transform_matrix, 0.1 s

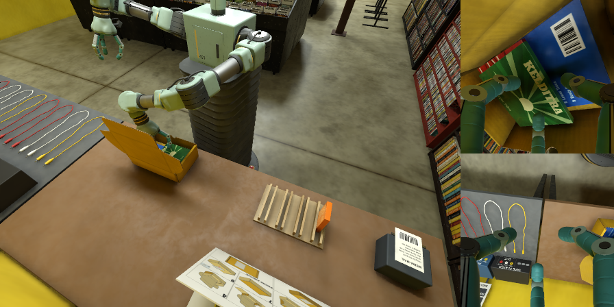R 375 -373 338, 25 -7 -97, 26 97 0, 62, tips 0 -39 146, 34 20 147, -33 20 147. L 515 12 58, 5 38 -92, 18 -91 -36, 64, tips 0 42 145, 28 -17 147, -39 -20 146. Base. Camera 835 624 768, -53 -37 -76, -57 82 0
right matrix: -0.933 0.260 0.249 0.375 0.251 0.966 -0.068 -0.373 -0.258 -0.001 -0.966 0.338; gripper: 0.062; thumb: 0.000 -0.039 0.146; index: 0.034 0.020 0.147; middle: -0.033 0.020 0.147
left matrix: 0.982 0.180 0.047 0.515 0.150 -0.914 0.377 0.012 0.111 -0.364 -0.925 0.058; gripper: 0.064; thumb: 0.000 0.042 0.145; index: 0.028 -0.017 0.147; middle: -0.039 -0.020 0.146
base: 0.000 0.000 0.000

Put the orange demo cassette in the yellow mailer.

right matrix: -0.933 0.260 0.249 0.375 0.250 0.966 -0.069 -0.373 -0.259 -0.002 -0.966 0.338
left matrix: 0.981 0.184 0.057 0.514 0.164 -0.954 0.250 0.010 0.100 -0.235 -0.967 0.078; gripper: 0.066; thumb: 0.000 0.039 0.146; index: 0.030 -0.018 0.147; middle: -0.035 -0.020 0.146
